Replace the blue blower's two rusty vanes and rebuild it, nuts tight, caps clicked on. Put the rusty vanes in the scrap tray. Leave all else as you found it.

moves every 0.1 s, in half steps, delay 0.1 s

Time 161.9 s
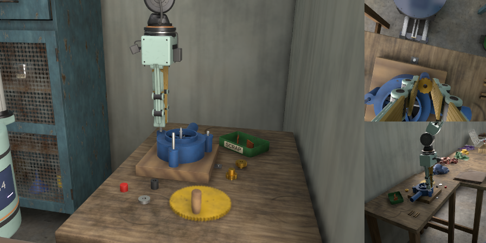C517 R484571487500600500513500599028e412394482

hold
hold
R500502500
R500506500
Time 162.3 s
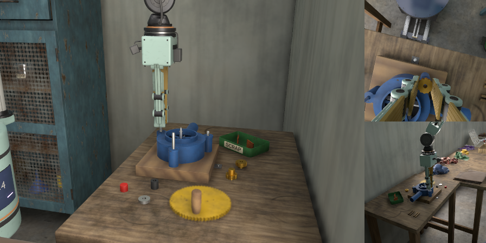C517 R484571487500600500513500599028e412394482

R500512500
R500514500
R499514498
R499514498
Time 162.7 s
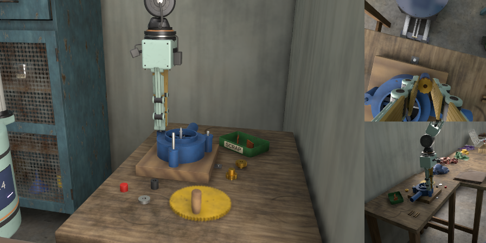C517 R485574487500600500513500599028e414395482

R500510500
hold
hold
R500504500499526498500
R500504500499554498500
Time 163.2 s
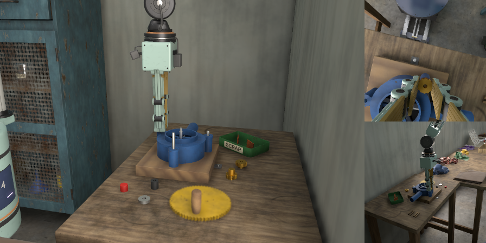C517 R484575487500600500513500599028e415395483

R500504500500572500500
R500504500501578502500
R500504500500582500500
R500504500500584500500
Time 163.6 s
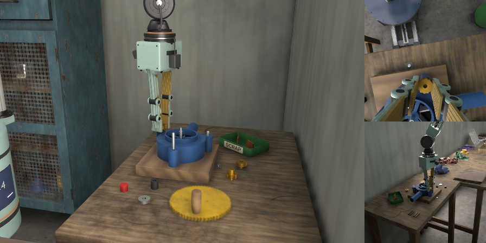C517 R484575487500600500557500582028e415395482

R500504500500584500500
R500504500500582500500
R500504500500582500500
R500504500500584500500
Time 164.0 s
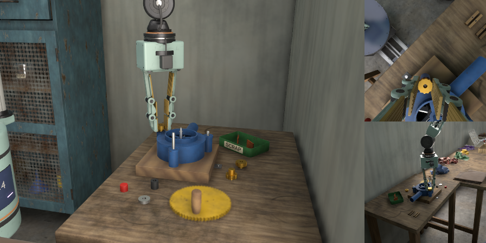C517 R484575487500600500594500533028e415395483

R500504500500584500500
R502504499500582500500
R502504499500582500500
R502504499500582500500
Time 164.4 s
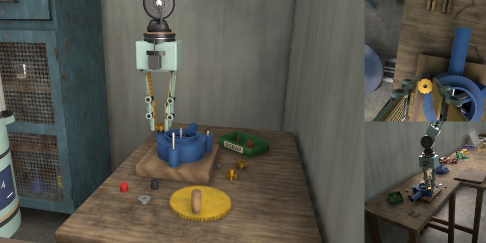C517 R484575487500600500596500472028e415395483

R502504499500584500500
R502504499500584500500
R502504499500582500500
R502504499500582500500
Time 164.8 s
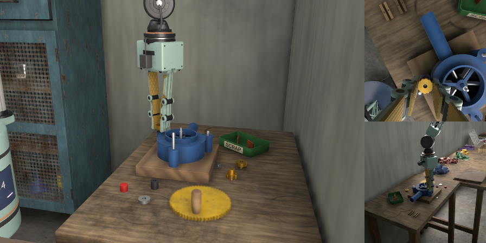C517 R484575487500600500562500422028e415395483

R502504499500582500500
R502504499500584500500
R502504499500584500500
R502504499500582500500
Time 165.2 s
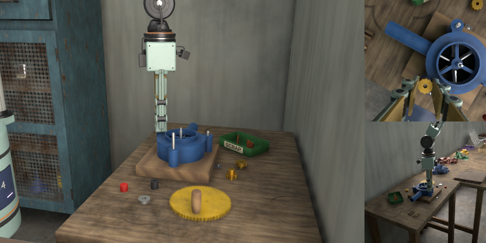C517 R484575487500600500505500400028e415395483

R502504499500582500500
R502504499500584500500
R502504499499584498500
R502504499499582498500
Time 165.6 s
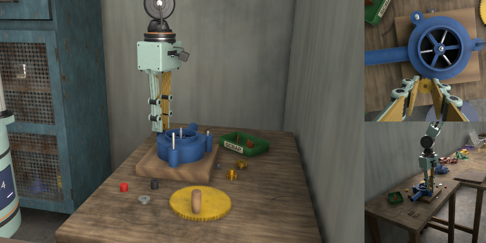C517 R484575487500600500446500416028e415395483

R502504499500582500500
R502504499500584500500
R502504499500584500500
R502502499500582500500
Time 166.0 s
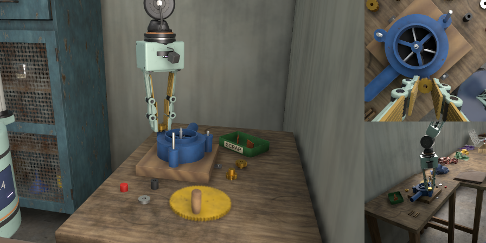C517 R484575487500600500407500463028e415395483

R502502499500582500500
R502502499500582500500
R502502499500584500500
R502502499500584500500
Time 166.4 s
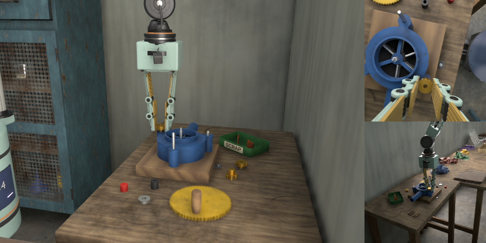C517 R484575487500600500403500523028e415395483

R500502500500582500500
R500502500500582500500
R500502500500582500500
R502502499500574500500
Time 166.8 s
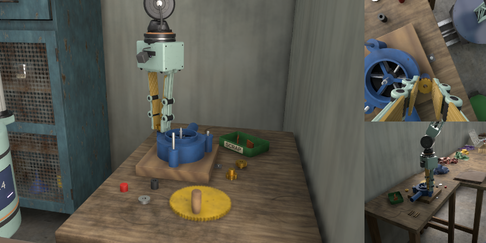C517 R484575487500600500435500576028e415395483

R500502500500564500510
R500502500500538500508
hold
R500502500500502500500
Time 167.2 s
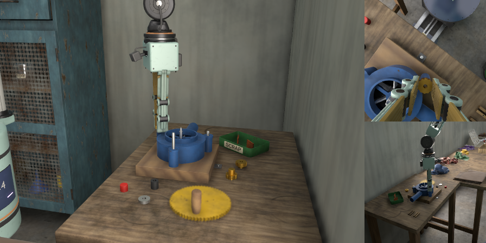C517 R484575487500600500474500597032e415395483

hold
hold
R500500500500472500500
R500500500500444500500
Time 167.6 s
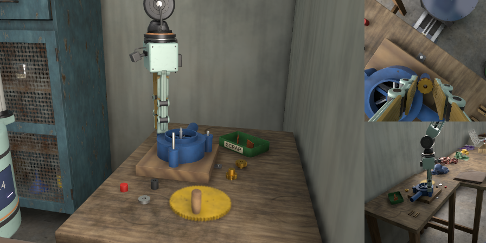C517 R484575487500600500473500596037e415396483

R500500500500428500500
R500500500500422500500
R500500500500420500500
R500500500500418500500
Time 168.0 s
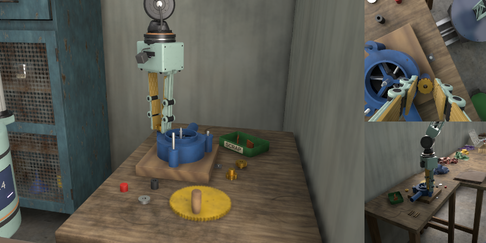C517 R484575487500600500426500567037e415396483

R500500500500418500500
R500500500500418500500
R500500500500418500500
R500500500500418500500
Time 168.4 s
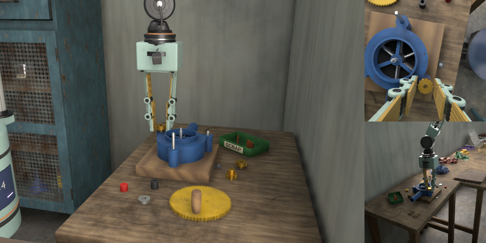C517 R484575487500600500401500511037e415396483

R500500500500418500500
R500500500500418500500
R500500500500418500500
R500500500500418500500
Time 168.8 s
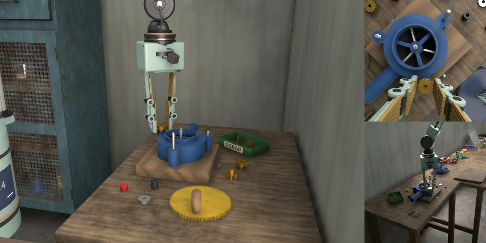C517 R484575487500600500413500451037e415396483

R500500500500418500500
R500500500500418500500
R500500500500418500500
R500500500500418500500
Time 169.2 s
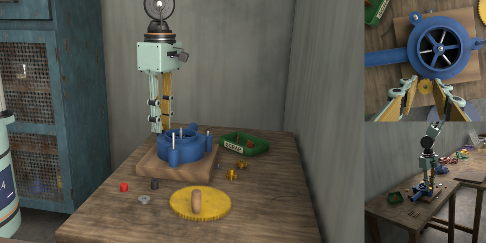C517 R484575487500600500458500409037e415396483

R500500500500420500500
R500500500500420500500
R500500500500418500500
R500500500500418500500
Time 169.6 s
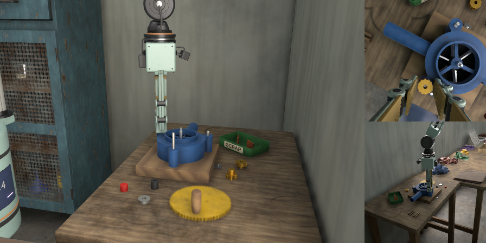C517 R485575487500600500518500402037e415396483

R500500500500418500500
R499500498500418500500
R499500498500418500500
R500500500500418500500
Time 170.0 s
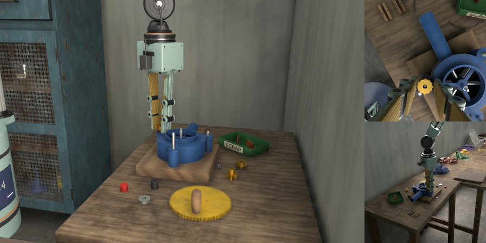C517 R484575487500600500572500431037e415395483

R501500502500418500500
R500500500500418500500
R500500500500418500500
R500500500500422500500
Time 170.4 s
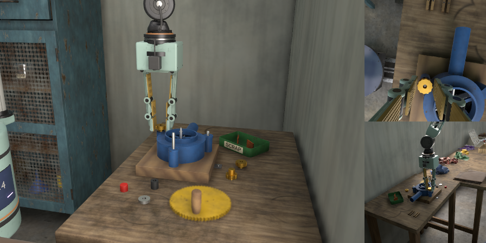C517 R484575487500600500599500486037e415396483

R500500500500430500500
R500500500500450500463
R500500500500476500500
hold
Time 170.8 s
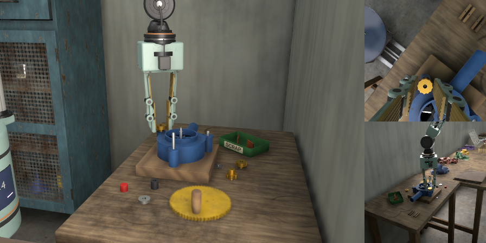C517 R484575487500600500595500531035e415396483

hold
hold
hold
R502500499500516500500
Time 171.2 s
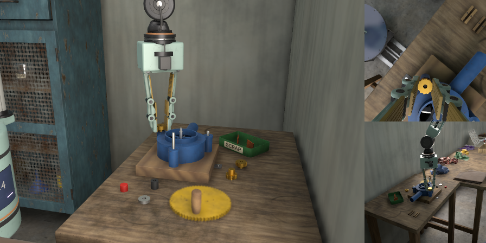C517 R484575487500600500595500531028e415396483

R502500499500540500500
R500500500500562500500
R500500500500576500500
R500500500500582500500
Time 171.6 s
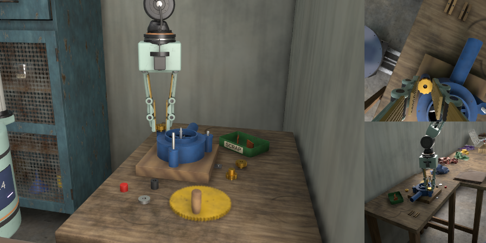C517 R484575487500600500600500498028e415396483

R502500499500582500500
R502500499500582500500
R502500499500582500500
R502500499500582500500
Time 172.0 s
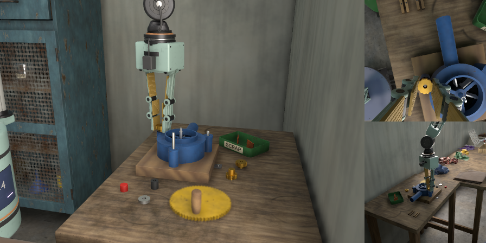C517 R484575487500600500580500439028e415396483

R502500499500582500500
R502500499500582500500
R502500499500582500500
R502500499500582500500
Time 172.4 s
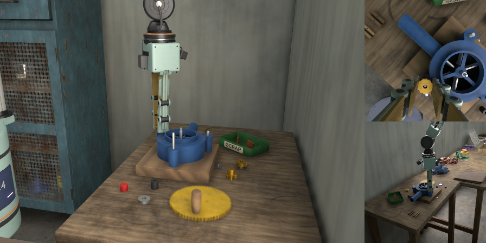C517 R484576487500600500529500404028e415396483

R502500499500582500500
R502500499500582500500
R502500499500582500500
R502500499500582500500
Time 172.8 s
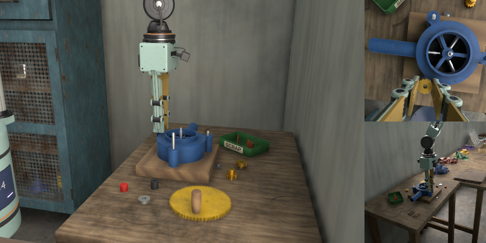C517 R484576487500600500468500405028e415396483

R502500499500582500500
R502500499500582500500
R502500499500582500500
R502500499500582500500
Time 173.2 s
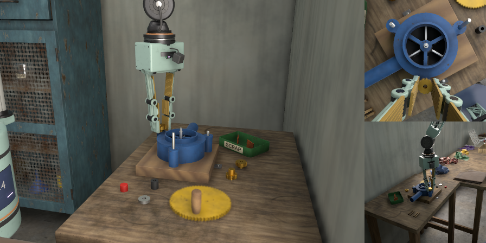C517 R484576487500600500419500442028e415396483

R502500499500582500500
R502500499500582500500
R502500499500582500500
R502500499500582500500
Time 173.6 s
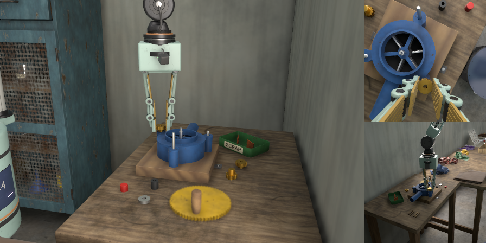C517 R484576487500600500400500500028e415396483

R502500499500582500500
R502500499500582500500
R502500499500582500500
R502500499500582500500
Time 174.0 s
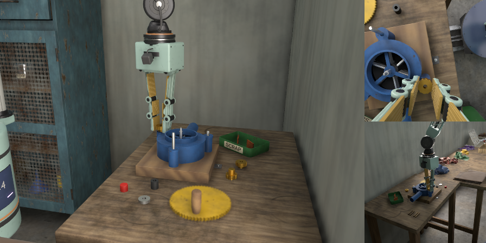C517 R484576487500600500419500558028e415396483

R502500499500580500500
R502500499500574500500
R502500499500564500510
R502500499500538500508
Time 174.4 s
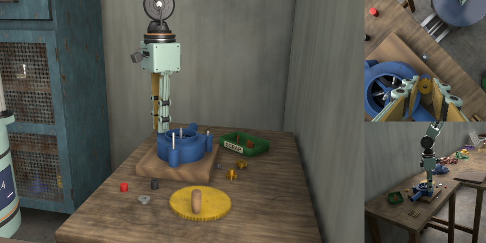C517 R484576487500600500464500593028e415396483

hold
hold
hold
hold
R498500501500474500500
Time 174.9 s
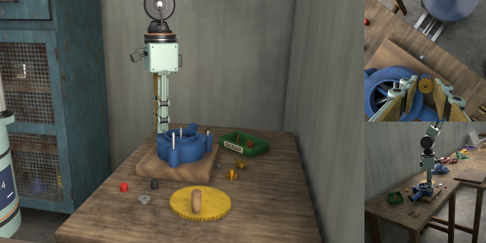C517 R485576487500600500475500597037e415396483

R498500501500446500500
R500500500500428500500
R500500500500420500500
R500500500500418500500
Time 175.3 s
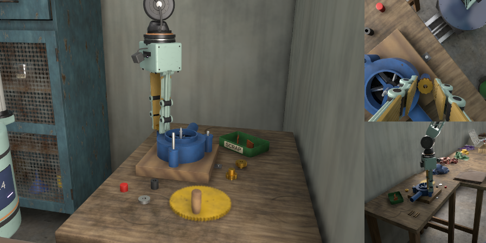C517 R484576487500600500444500583037e415396483

R500500500500418500500
R500500500500418500500
R500500500500418500500
R500500500500418500500
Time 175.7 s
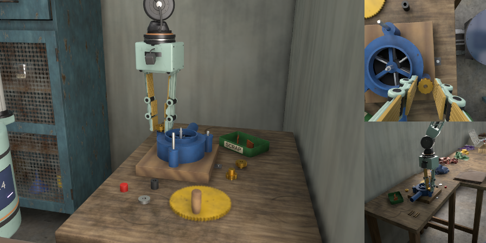C517 R484576487500600500406500534037e415396483

R500500500500418500500
R500500500500418500500
R500500500500418500500
R500500500500418500500
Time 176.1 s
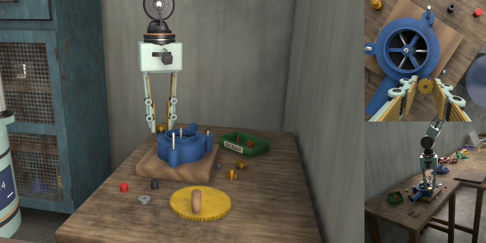C517 R484576487500600500404500473037e415396483

R500500500500418500500
R500500500500418500500
R500500500498418501500
R500500500498418501500
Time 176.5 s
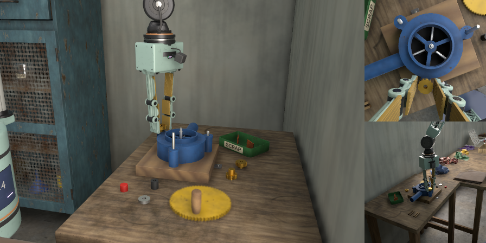C517 R484576487500600500438501422037e415396483

R500500500500418500500
R499500498500418500500
R500500500500418500500
R500500500500418500500
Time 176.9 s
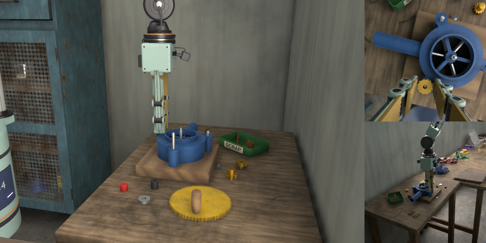C517 R484576487500600500496500400037e415396483

R500500500500420500500
R500500500500420500500
R500500500500418500500
R500500500500418500500
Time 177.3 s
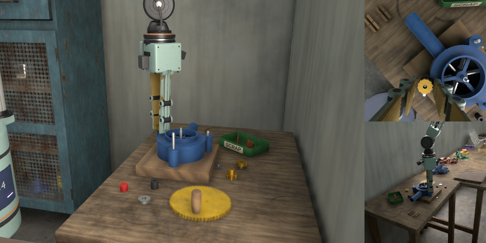C517 R484576487500600500554500416037e415396483

R500500500500418500500
R500500500500418500500
R500500500500418500500
R500500500500418500500
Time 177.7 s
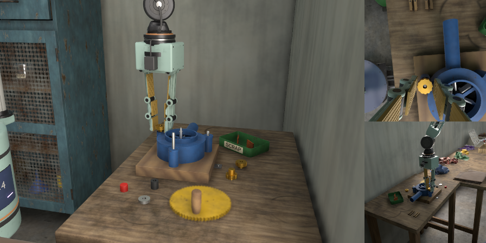C517 R484576487500600500593500464037e415396483

R500500500500422500500
R500500500500430500500
R500500500500450500463
R500500500500476500500
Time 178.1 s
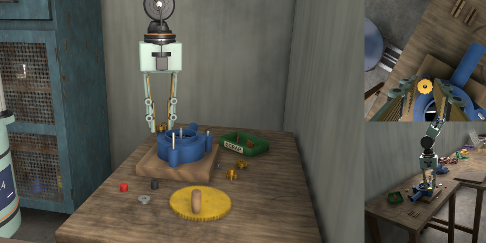C517 R484576487500600500598500521037e415396483

hold
hold
hold
hold
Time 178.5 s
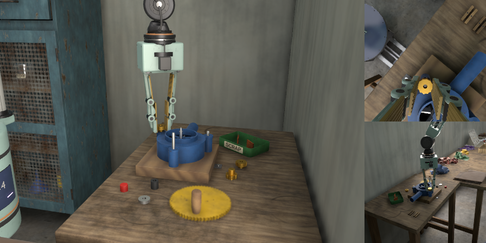C517 R484576487500600500595500532028e415396483

R500500500500516500500
R500500500500542500500
R502500499500562500500
R502500499500574500500
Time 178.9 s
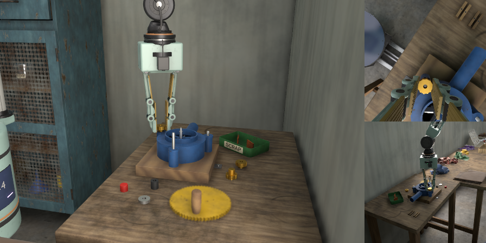C517 R484576487500600500598500517028e415396483

R502500499500580500500
R500500500500582500500
R500500500500582500500
R502500499500582500500
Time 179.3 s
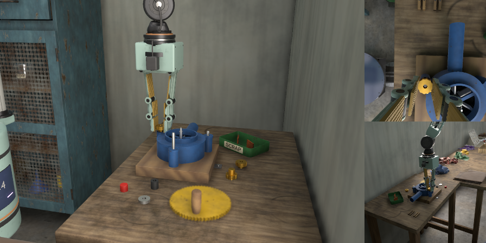C517 R484576487500600500592500460028e415396483

R502500499500582500500
R502500499500582500500
R502500499500582500500
R502500499500582500500
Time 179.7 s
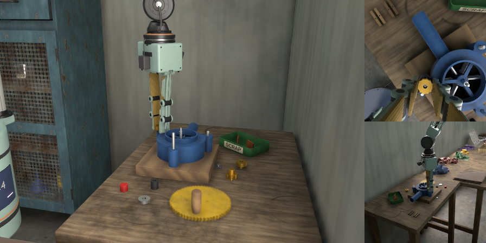C517 R484576487500600500551500414028e415396483

R502500499500582500500
R502500499500582500500
R502500499500582500500
R502500499500582500500
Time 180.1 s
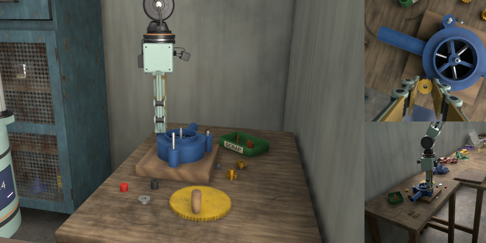C517 R484576487500600500491500400028e415396483

R502500499500582500500
R502500499500582500500
R502500499500582500500
R502500499500582500500
